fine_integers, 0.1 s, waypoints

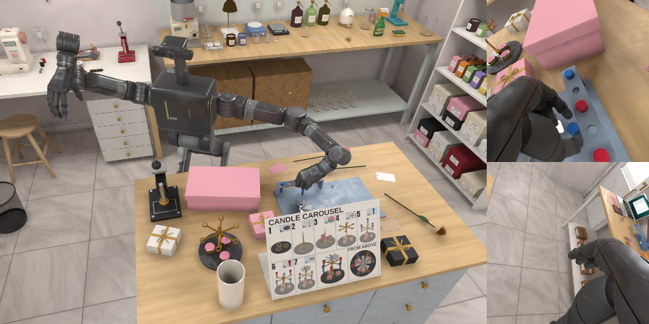R 480 -247 454, 0 0 -100, 100 0 0, 96, tips 15 -12 123, 21 106 124, 4 106 125, -13 107 122, -28 104 102. L 304 631 75, -16 -10 -98, -47 88 -1, 13, tips 15 -28 125, 15 -68 125, 7 -44 74, -10 -40 66, -22 -39 59. Base. Camera 1431 575 1186, -73 -14 -67, -21 98 2
48031,-24738,45430,22205,22200,18,9600,1494,-1203,12307,2112,10563,12425,395,10632,12533,-1255,10667,12163,-2815,10435,10223,30406,63120,7547,7221,-28708,902,1318,1505,-2772,12462,1532,-6799,12513,663,-4381,7364,-1002,-4003,6630,-2154,-3888,5948,0,0,0

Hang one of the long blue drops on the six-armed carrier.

48059,-24766,45413,22227,22220,-7,9600,1492,-1200,12307,2112,10562,12425,393,10631,12533,-1256,10666,12164,-2816,10434,10224,30398,63147,7562,7231,-28715,897,706,1505,-3274,12462,1532,-6396,12513,660,-4390,7344,-1008,-4008,6630,-2129,-3883,5956,-45,10,5
